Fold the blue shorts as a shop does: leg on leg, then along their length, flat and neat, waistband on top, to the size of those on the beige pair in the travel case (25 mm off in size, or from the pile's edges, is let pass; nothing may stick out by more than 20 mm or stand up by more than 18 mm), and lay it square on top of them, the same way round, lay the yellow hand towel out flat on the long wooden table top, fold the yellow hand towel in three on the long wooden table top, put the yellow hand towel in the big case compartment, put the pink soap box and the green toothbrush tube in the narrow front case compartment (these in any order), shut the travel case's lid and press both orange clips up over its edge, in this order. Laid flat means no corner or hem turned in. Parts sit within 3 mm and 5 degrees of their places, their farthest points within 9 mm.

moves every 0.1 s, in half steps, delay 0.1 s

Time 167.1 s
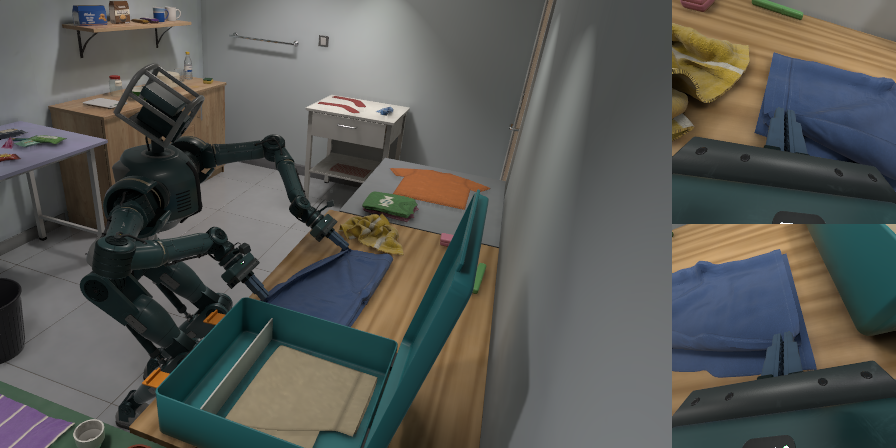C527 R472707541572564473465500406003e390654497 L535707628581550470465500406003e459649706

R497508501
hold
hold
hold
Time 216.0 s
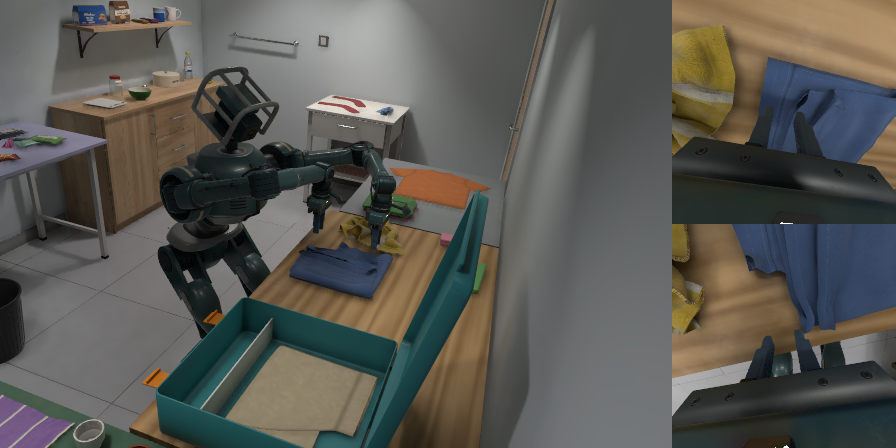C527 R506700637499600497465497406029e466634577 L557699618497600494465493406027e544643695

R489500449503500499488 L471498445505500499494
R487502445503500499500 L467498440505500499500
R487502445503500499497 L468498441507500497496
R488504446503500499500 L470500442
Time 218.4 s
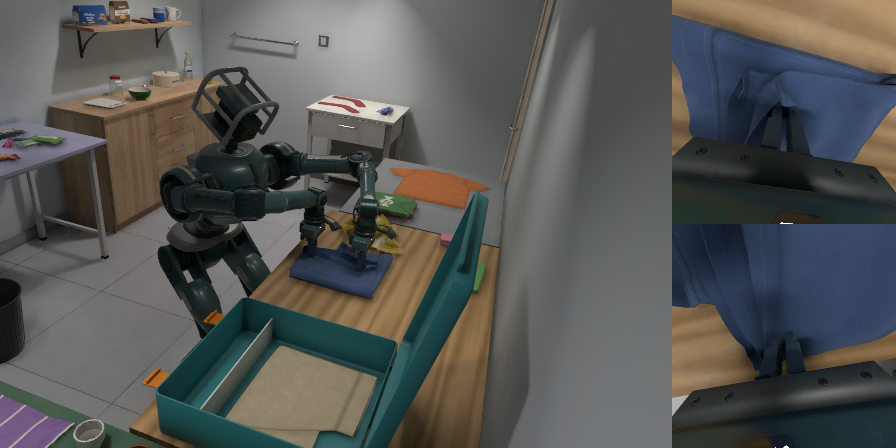C527 R503714618500600500465500406007e459642560 L545710599500600500465500406008e542647674

R509500524 L509502527
R509500524 L509502527
R507500523 L510500525
R508500521 L510502525
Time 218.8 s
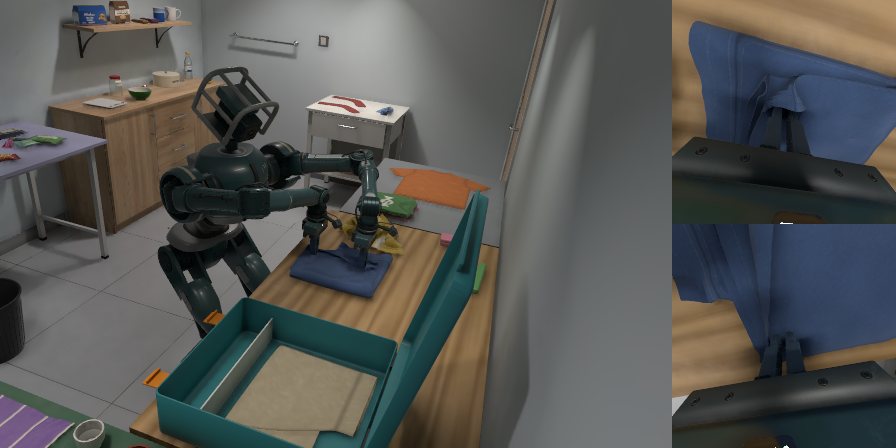C527 R504714622500600500465500406007e461642564 L547711604500600500465500406008e543647679

R508500521 L509502524e503494523
R508500521 L509500524
R507500519 L508500521
R507500519 L508500521
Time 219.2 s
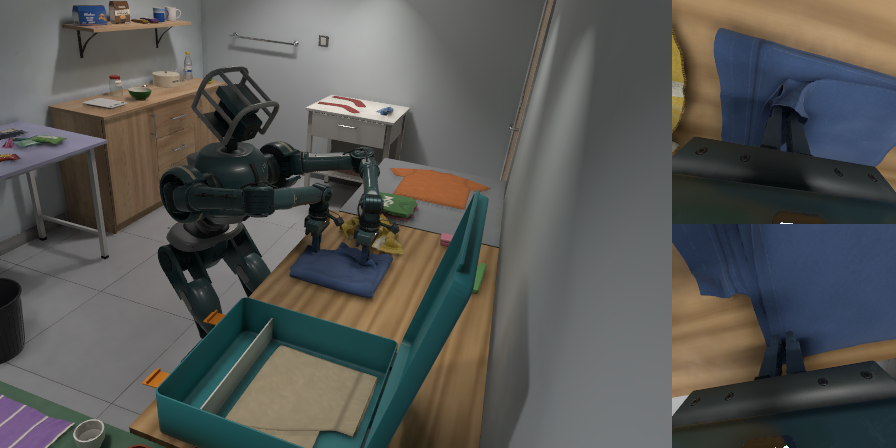C527 R506714627500600500465500406007e464642567 L549711609500600500465500406008e544646684

R507500519 L506500520
R505500515 L506498518
R503500511 L504500512
L503500507
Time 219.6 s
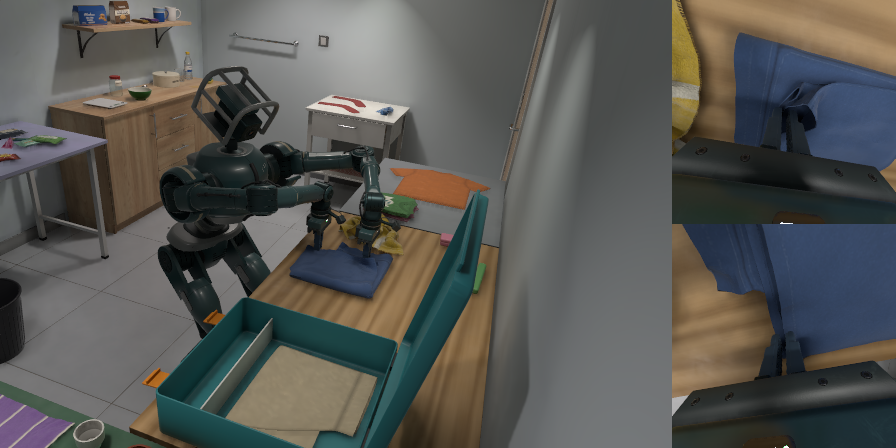C527 R507714631500600500465500406007e466643571 L550711614500600500465500406008e544646688

hold
hold
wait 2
R501498503 L501498505
R501494505 L504496512
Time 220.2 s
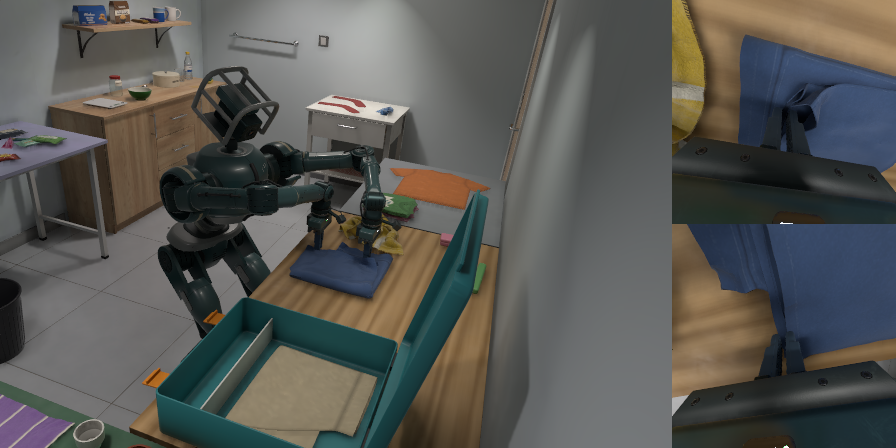C527 R508714631500600500465500406007e466643571 L551711615500600500465500406008e544646689

R501488505 L506488513
R501482503 L506480509
R495476497 L507466497
R489472491 L509454485
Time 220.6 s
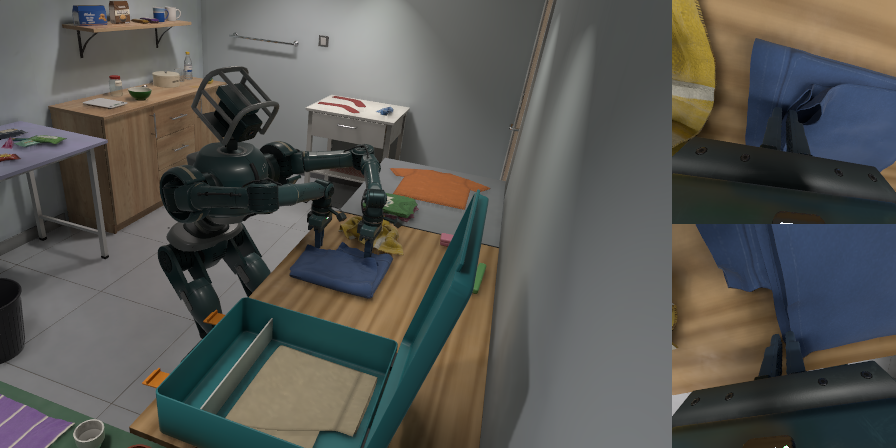C527 R508712632500600500465500406007e466642572 L552709617500600500465500406008e544645691

R483474485 L508456475
R481482481 L508468467
R475492475 L505484456
R473500467 L501498444
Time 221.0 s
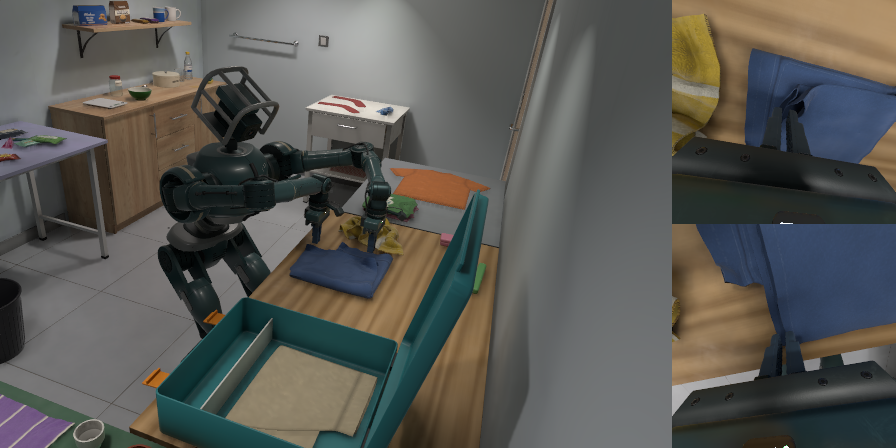C527 R505707630500600500465500406007e463639568 L554700612500600500465500406008e543642687

R474504463 L496508437
R474506463 L495512436
R478508470 L495512447
R485510479 L496516465
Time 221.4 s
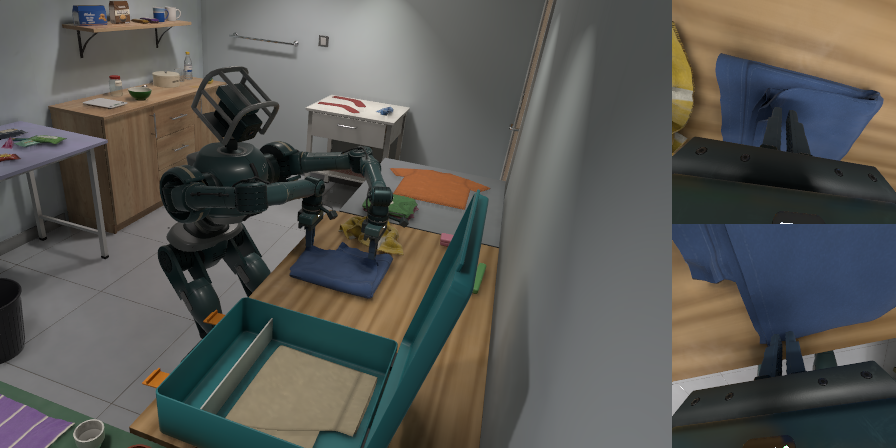C527 R499707622500600500465500406007e459638561 L553701600499600500465500406008e541643674

R490518489 L498524480
R495526492 L500532488
R498528496 L500536493
R498524499e502504501 L499530497
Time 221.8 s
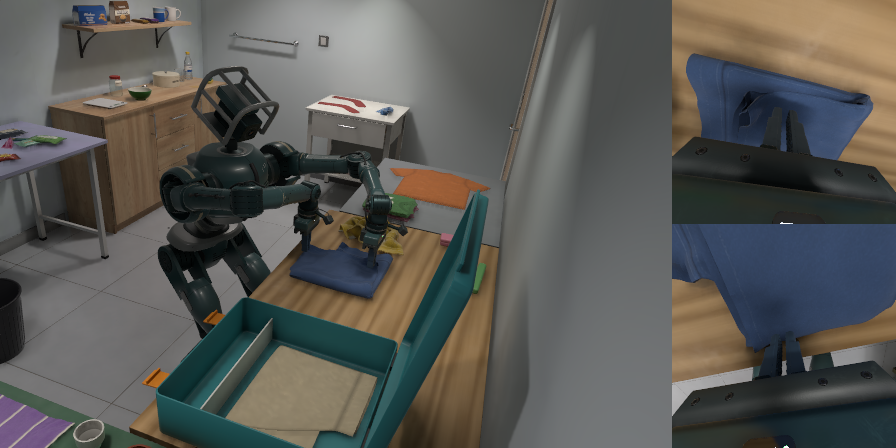C527 R497710620500600500465500406007e457639558 L552705595500600500465500406008e540646668

R498514503 L501518503
R501504505 L504508509
R503500511 L507502516
R505500515 L508502521
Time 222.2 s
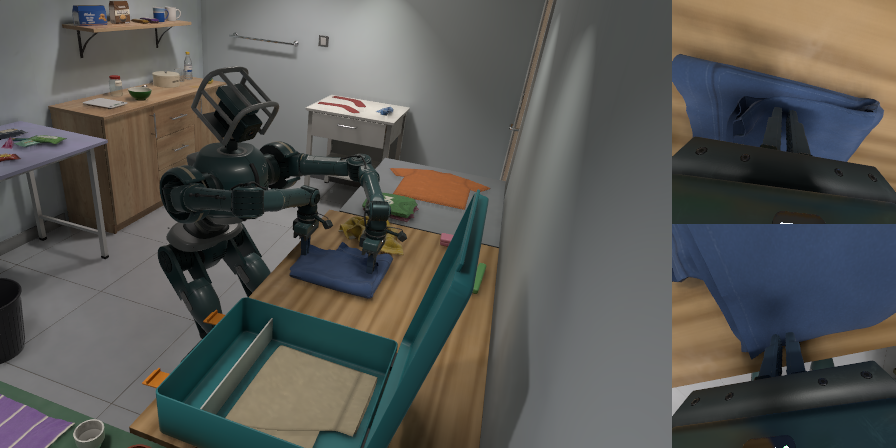C527 R497714620500600500465500406007e457640559 L553710595500600500465500406008e540648669

R507500519 L510500525e505490522
R508500521 L509500527
R507500519 L508500526
R506500518 L509500524
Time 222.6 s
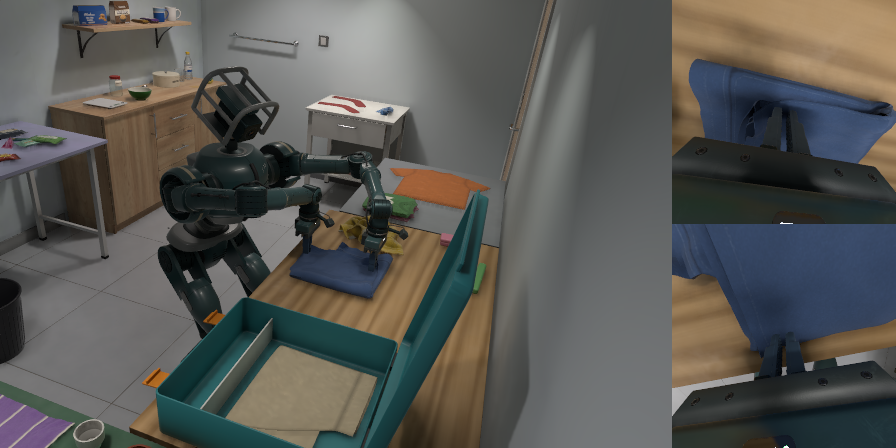C527 R498714623500600500465500406007e460640562 L555710600500600500465500406008e542647673

R506500518 L508500521
R506502518 L506502520
R507502516 L505502519
R507502516 L506502518
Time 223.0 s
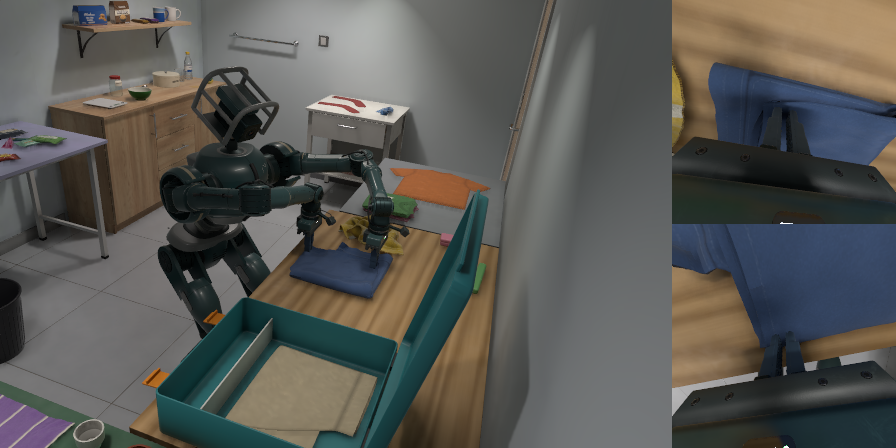C527 R499714627500600500465500406007e462641565 L556710604500600500465500406008e543647678

R505500515 L505502515
R504500509 L503502511
R502500504 L501500505
hold
